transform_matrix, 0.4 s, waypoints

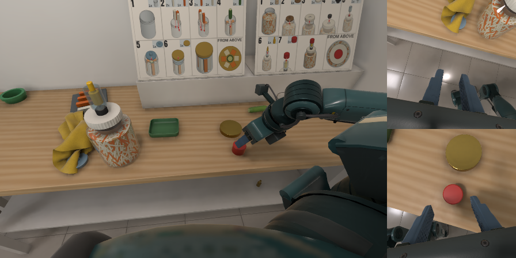R 313 -359 85, 40 1 -92, 3 -100 0, 62. L 368 205 225, 40 -16 -90, -40 -92 -1, 28. Camera 99 -41 474, 61 -36 -71, -51 -86 0
right matrix: 0.916 0.028 0.400 0.313 0.025 -1.000 0.015 -0.359 0.401 -0.004 -0.916 0.085; gripper: 0.062
left matrix: 0.827 -0.396 0.399 0.368 -0.361 -0.918 -0.164 0.205 0.431 -0.009 -0.902 0.225; gripper: 0.028

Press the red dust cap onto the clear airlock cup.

right matrix: 0.916 0.011 0.401 0.314 0.009 -1.000 0.008 -0.361 0.401 -0.004 -0.916 0.073
left matrix: 0.827 -0.396 0.399 0.368 -0.361 -0.918 -0.163 0.205 0.431 -0.009 -0.902 0.224
